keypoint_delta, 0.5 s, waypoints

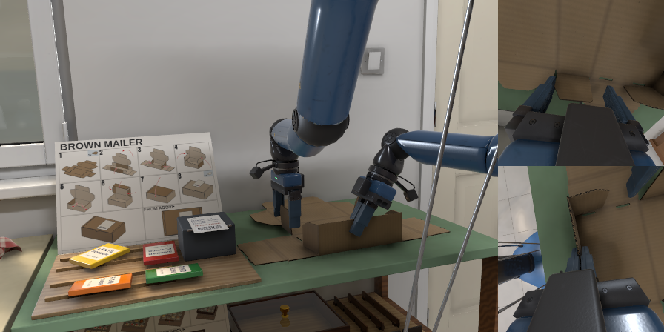R 235 325 956, -49 86 -14, -28 0 96, 7. L 86 328 1080, 0 100 1, 31 1 -95, 94. Base. Camera 376, -1 17 99, 100 4 0

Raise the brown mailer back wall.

R501511499499500506503501492 L508476478501494493504505484 B500500500
